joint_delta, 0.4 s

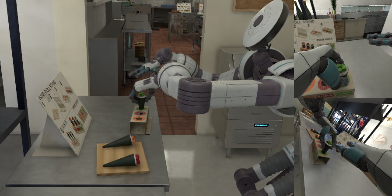R joints 63 59 -6 110 95 -64 -26, 721 -328 138, 27 32 -91, 58 70 42, 59, tips 89 108 107, 47 180 116, 8 194 121. L joints 131 30 -94 117 47 -67 114, 734 -129 119, 11 -48 -87, -99 -12 -5, 32, tips 21 -31 153, 30 -84 154, 5 -84 154. Torso joints 281. Base. Camera 673 1485 660, 2 -95 -31, -100 -3 2

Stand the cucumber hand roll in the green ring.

R500500500500500500500499t500500500i500501499m500500500 L492500499501487501505485t500493498i500504499m500504499
